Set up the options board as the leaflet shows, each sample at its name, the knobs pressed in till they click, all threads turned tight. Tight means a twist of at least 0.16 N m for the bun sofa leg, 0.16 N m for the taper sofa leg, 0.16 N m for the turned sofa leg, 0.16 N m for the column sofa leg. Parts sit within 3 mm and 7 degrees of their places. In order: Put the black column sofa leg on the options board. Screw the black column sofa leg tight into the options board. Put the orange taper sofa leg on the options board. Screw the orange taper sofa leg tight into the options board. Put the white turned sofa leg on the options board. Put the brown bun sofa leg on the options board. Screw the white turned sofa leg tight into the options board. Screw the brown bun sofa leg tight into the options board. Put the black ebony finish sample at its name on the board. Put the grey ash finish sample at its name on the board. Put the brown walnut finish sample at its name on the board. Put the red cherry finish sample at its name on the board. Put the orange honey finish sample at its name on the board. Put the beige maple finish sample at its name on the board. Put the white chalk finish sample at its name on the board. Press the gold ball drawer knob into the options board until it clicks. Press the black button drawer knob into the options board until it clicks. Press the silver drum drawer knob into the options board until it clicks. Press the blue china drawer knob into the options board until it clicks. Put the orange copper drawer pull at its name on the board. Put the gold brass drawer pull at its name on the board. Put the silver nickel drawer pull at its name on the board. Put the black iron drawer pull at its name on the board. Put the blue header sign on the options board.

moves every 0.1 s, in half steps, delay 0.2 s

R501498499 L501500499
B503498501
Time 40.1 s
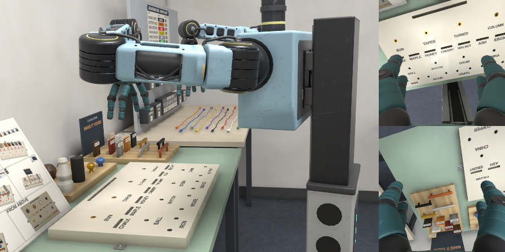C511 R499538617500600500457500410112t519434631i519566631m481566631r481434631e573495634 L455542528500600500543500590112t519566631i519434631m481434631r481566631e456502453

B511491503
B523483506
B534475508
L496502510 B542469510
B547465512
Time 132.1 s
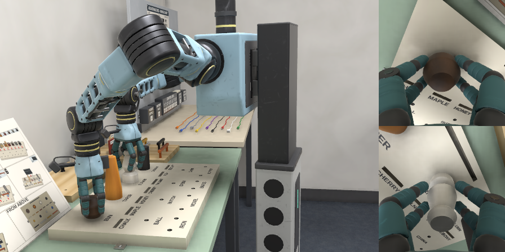C511 R449587550500600500416500555038t518473631i519527631m481527631r481473631e478523620 L435594484500600500486500599037t519526630i519473631m481473631r481527631e482498439

R501498501500362500500 L504498501500640500500
R503498500500362500500 L503498500500640500500
R503498500499364499500 L503498500500640500500
R504500501499370499500 L503498500500640500500
R503500503500408500500 L503498500500640500500t499489497i501519494m501520494r501481494e501504499
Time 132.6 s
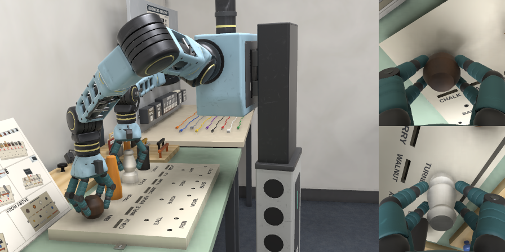C511 R449587550500600500415500447038t518473631i519527631m481527631r481473631e477520620 L435594484500600500584500554037t519526630i519473631m481473631r481527631e481497439

R501500501500452500500 L503498500500640500500
L503498500500640500500i501519494m501520494r501481494
R503498500 L503498500500632500500i501519494m501520494r501481494
L503498500500594500500i501519494m501520494r501481494
Li501519494m501520494r501481494
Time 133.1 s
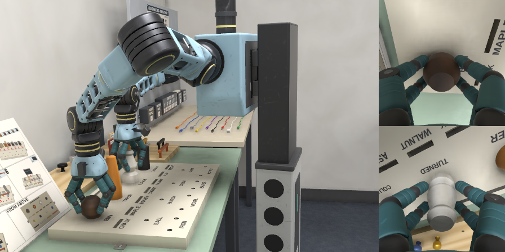C511 R449587550501600500443500418038t518473631i519527631m481527631r481473631e477519620 L435594484500600500589500455037t519526630i519473631m481473631r481527631e481497439

Li501519494m501520494r501481494
Li501519494m501520494r501481494
Li501519494m501520494r501481494
Rt500504500i500495500m500495500r500505500 Lt499492498i501515496m501515496r501486496
Lt500497500i500505499m500505499r500495499
Rt500504500i500495500m500495500r500505500 L503498500500492500500t500501500i500499500m500499500r500501500
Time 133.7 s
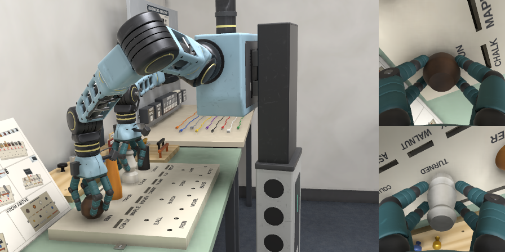C511 R449587550501600500443500418038t518473631i519527631m481527631r481473631e477519620 L435594484500600500578500437037t519526630i519473631m481473631r481527631e481496439

Rt500504500i500495500m500498500r500501500 L503498500500452500500t500503500i500497500m500497500r500503500
Rt500501500i500497499m500496499r500503499 L503498500500408500500t500503500i500497500m500497500r500503500
R501498501500502500500t500506499i500490497m500488497r500511497 L503498500500376500500
R501498501500512500500t500508497i500486495m500484495r500516495 L501500501499364501500
R501498501500550500500m500486495 L501500501499360501500r500501500
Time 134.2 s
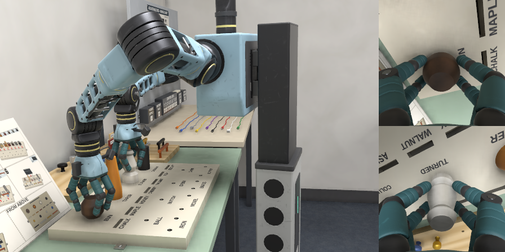C511 R449587550501600500442500418029t518477631i519522631m481523631r481477631e477519620 L436594483500600500597500475044t519530631i519469631m481469631r481530631e481496439

R501498501500592500500e503514500 L503498503500360500500
R503498503501622501500i500488496m500487496r500514496 L504498501500360500500e503508497
R504498501501634501500t500509498i500486496m500485495r500516495 L504498501500360500500
R504498501501636501500t500510497i500484495m500483494r500517494 L503498500499360501500t500501500r500501500
R503498500499638501500t500511496i500482493m500481493r500519493 L503498500499362501500
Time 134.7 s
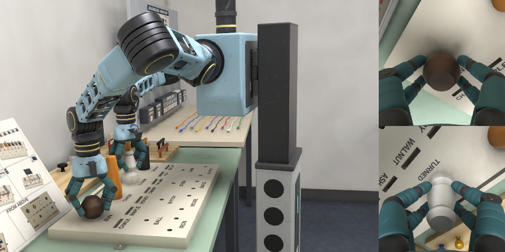C511 R449587550501600500405501469027t519478630i519521630m481522631r481478631e477521620 L436594484500600500570500572045t519530631i519469631m481468631r481531631e482497439

R504498501499638501500 L501498501499362501500
R504498501499636501500 L503498503500360500500
R503496500500636500500t500510497i500482494 L503498503500360500500i500499500
R503496500500636500500 L503498500500360500500t500501500
R504496501500638500500e503516497 L503498500499360501500
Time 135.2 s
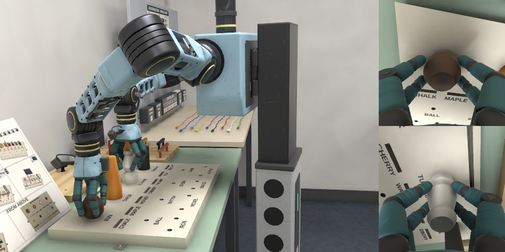C511 R449587550500600500418500557026t519479630i519521630m481521631r481479631e478523620 L435594484501600500484500599046t519531631i519469631m481468631r481531631e482498439

R504496501501638501500 L503498500499360501500
R503496500500638500500 L503498503499360501500
R503498500500636500500 L503498503500360500500e503510497
R503498500500636500500 L504498501500360500500
R503496500500636500500e506522494 L503500500500362500500
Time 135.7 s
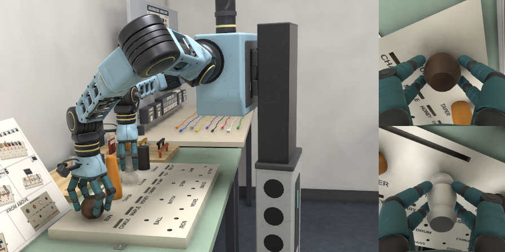C511 R449587550500600500516500599026t519479630i519521631m481521631r481479631e479527620 L435594484500600500403500525047t519532631i519468631m481468631r481531631e482498438

R503496500500638500500 L503500500499362501500
R503498500500638500500 L501500501499360501500
R503496500501638499500 L503498500500360500500
R503496500501636499500 L503498500500360500500
R503496500500636500500 L503498500500360500500
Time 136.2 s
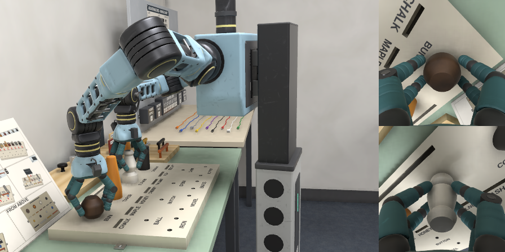C511 R449587550500600500593500537026t519479630i519521631m481521631r481479631e480531620 L436594484500600500430500429047t519532631i519468631m481468631r481531631e482499438

R503498500500636500500 L501498501500360500500
R503498500500638500500e511528492 L501498501500360500500
R503496500500638500500 L503498500500368500500
R503496500500638500500 L503500500500408500500
R503498500500636500500 L504500501500452500500
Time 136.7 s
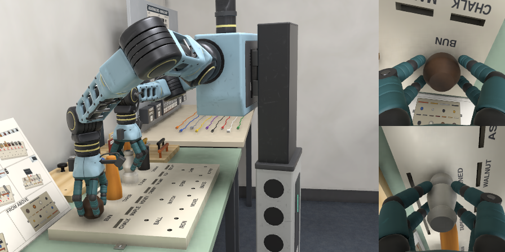C511 R449587550500600500586500449026t519479630i519521631m481521631r481479631e482536619 L435594484500600500516500401047t519532631i519468631m481468631r481531631e482499438

R503498500500636500500
R503496500500630500500
R501496501500592500500 L501498501
R501496501500548500500
hold
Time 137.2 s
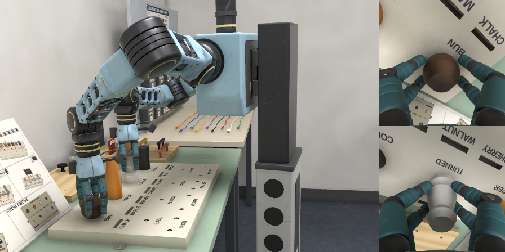C511 R449588550500600500498500400026t519479630i519521631m481521631r481479631e485542617 L436594484501600500545500411047t519532631i519468631m481468631r481531631e482499438

Rt499506499i501488496m501488496r501513496
Ri501488496m501488496r501513496
Rt499505499i501491497m501491497r501510497 Lt500495500i500505500m500505500r500496500
Rt500502499i500497499m500497499r500504499
R501498501500490500500t500499500i500501500m500501500r500499500 Lm500505500r500496500
R503498500500452500500t500497500i500503500m500503500r500497500 L503498500t499500500i500500501m500501500r500500501
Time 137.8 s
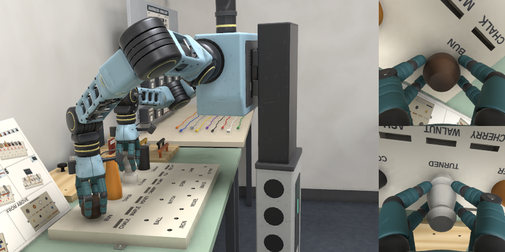C511 R449587550500600500491500400027t519478630i519521631m481522631r481478631e485542617 L435594484501600500545500411043t519529631i519470631m481470631r481530631e482499438

R503498500500410500500t500497500i500503500m500503500r500497500e491486503 Lt500496500i500508499m500508499r500492499
R503498500500378500500 L503498500499502501500t500491498i500516496m500516496r500484496
R503498503500366500500 L503498500499512501500t500487497i500521494m500522494r500479494
R503498503500364500500 L503498500500550500500
R504498501499362501500i500501500m500502500r500499500 L503498500500594500500m500520494e501504499
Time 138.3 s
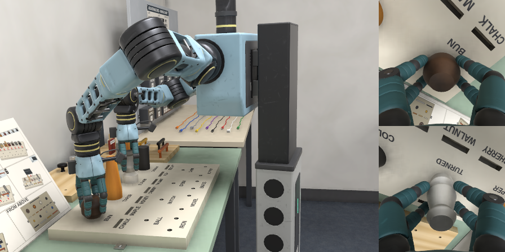C511 R449587550500600500551500414034t519475630i519525631m481525631r481474631e483539618 L435594484500600500543499410038t519526631i519473631m481472631r481528631e482499438

R503498500500362500500t500499500i500502500 L503498500500624500500
R503500500500362500500r500499500 L503498500500636500500
R501498501500364500500t500498500r500499500 L503498500500640500500
R503498500499364499500 L504498501500640500500
R504498501499362499500r500499500 L504498501500640500500
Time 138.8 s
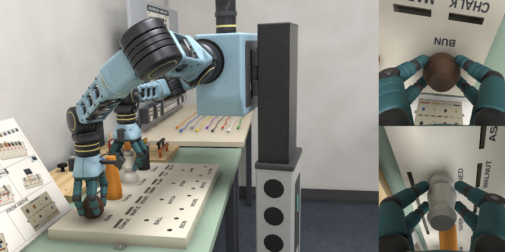C511 R449587550500600500599500490037t519474630i519527631m481527631r481474631e481532619 L435594484500600500471500404037t519526631i519473631m481473631r481527631e482499438

R504498501500362500500t500500501 L504498501500640500500
R503500503499362501500e496488501 L504498501500640500500
R501498501499362501500 L504498501500640500500
R501498501500362500500 L504498501500640500500
R503498500500362500500 L504498501500640500500e500504500
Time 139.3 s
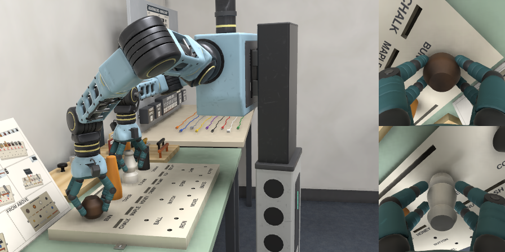C511 R449587550500600500560500580038t519473631i519527631m481527631r481473631e479528620 L435594484500600500403500477037t519526631i519473631m481473631r481527631e482498438

R504498501500364500500 L504498501500638500500
R504498501500364500500 L504498501500638500500
R503498503499364499500 L504498501500640500500
R501498501499362499500 L504498501500640500500
R501498501497362500500 L504498501500640500500
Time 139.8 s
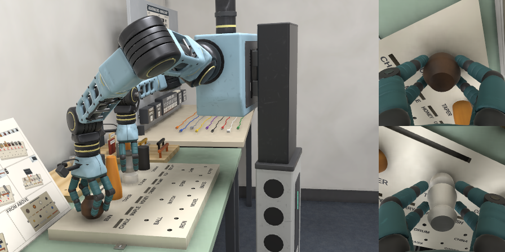C511 R449587550500600501463500593038t519473631i519527631m481527631r481473631e478524620 L435594484500600500431500572037t519526631i519473631m481473631r481527631e482498438

R503500500499362501500 L504498501500640500500
R504498501499362501500 L504498501500640500500
R504498501500362500500 L504498501500640500500
R504498501500362500500 L504498501500640500500e501504499
R503498500500364500500 L504498501499638499500
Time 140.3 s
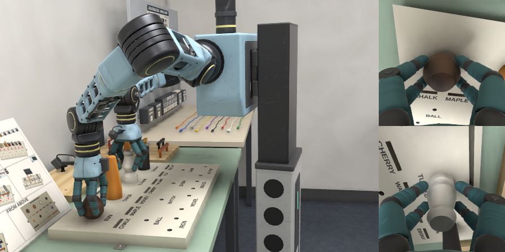C511 R449587550500600500401500516038t519473631i519527631m481527631r481473631e477521620 L435594484500600500528500596037t519526631i519473631m481473631r481527631e481497439

R501500501500364500500 L503498500499638499500
R501500501500370500500 L503498500500640500500
R503500503500408500500 L503498500500640500500
R504498501500452500500 L503498500500640500500
L503498500500640500500
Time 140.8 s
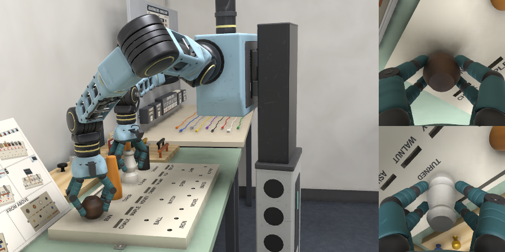C511 R449587550500600500433500425038t519473631i519527631m481527631r481473631e477519620 L435594484500600500597500524037t519526631i519473631m481473631r481527631e481497439

L503498500500632500500
L503498500500594500500
hold
hold
hold
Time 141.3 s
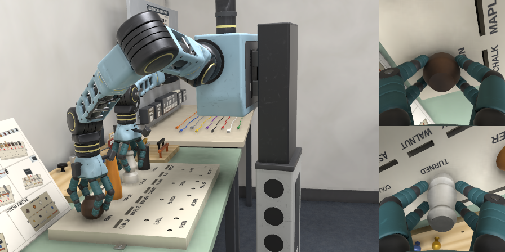C511 R449587550500600500443500418038t519473631i519527631m481527631r481473631e477519620 L435594484500600500578500437037t519526631i519473631m481473631r481527631e481496439

hold
Rt500506500i500496500m500495500r500505500 Lt500492498i500514496m500515496r500486496
L503498500500492500500t500497499i500505499m500505499r500495499
R501498501500502500500t500506500i500496500m500495500r500505500 L503498500500452500500t500501500i500499500m500499500r500501500
R501498501500512500500i500496500m500501500r500505500 L503498500499408501500t500503500i500497500m500497500r500503500
R501498501500550500500i500499500m500498500r500502500 L503498500499376501500t500504500i500497500m500497500r500504500e503508497
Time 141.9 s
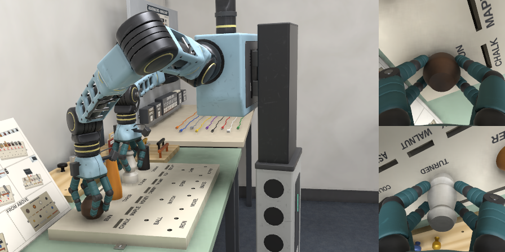C511 R449587550500600500443500418030t519478632i519524631m481524631r481476631e477519620 L435594484500600500582500442039t519527631i519472631m481471631r481528631e481496439

R503500500500592500500t500507498i500492498m500490498r500508498e503514500 L503500500500364500500
R503500500500622500500t500510496i500486496m500483495r500513496 L503500500500360500500r500502500
R503500500500634500500t500511496i500484495m500483495r500516495 L504500501500360500500i500499500m500499500
R501498501500638500500t500512496i500483495m500483494r500517494 L503498503499360501500
R501496501501638501500t499512496i500482494m500481493r500518493 L503498503499360501500
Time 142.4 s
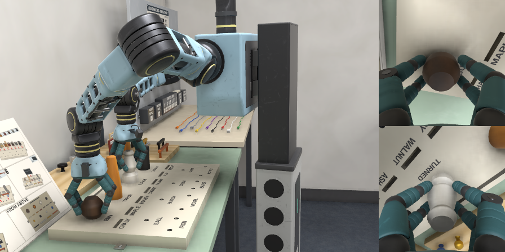C511 R449588550501600500409501458026t519480631i519522631m481522631r481478631e477521620 L436594483501600500597500526046t519531630i519469631m481469631r481531631e481497439

R501496501501638501500 L501498501499360501500
R501496501501636501500m500482493r500518493 L501498501501360501500
R503496503499636501500e503518500 L501498501501360501500t499501500
R503496503499636501500 L503498500500362500500
R504496501500638500500 L503498500499362501500
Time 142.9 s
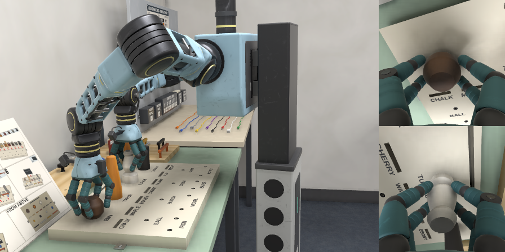C511 R449588550500600500423500564025t519480631i519521631m481521631r481479631e478523620 L435594484500600500516500599047t519531630i519468631m481468631r481532631e481497439

R504496501500638500500 L504498501499360501500
R504496501500638500500 L503498503499360501500e503510497
R504496501501636501500 L504498501500360500500
R504496501500636500500 L504498501500360500500
R503496500500638500500 L504498501500360500500
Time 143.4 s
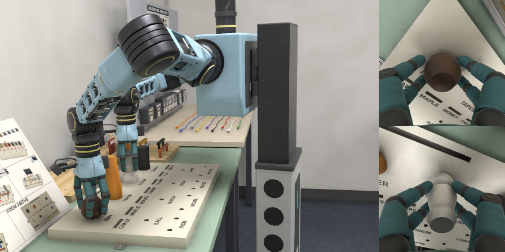C511 R449588550500600499506500600025t519480631i519521631m481521631r481479631e479527620 L435594484500600500430500571047t518532630i519468631m481468631r481532631e482498438

R504496501500638500500 L503498503500360500500
R504496501501638499500e507524493 L501498501500362500500
R503496500501636499500 L503498500500362500500
R503496500500636500500 L503498500500360500500
R503496500500636500500 L504498501500360500500
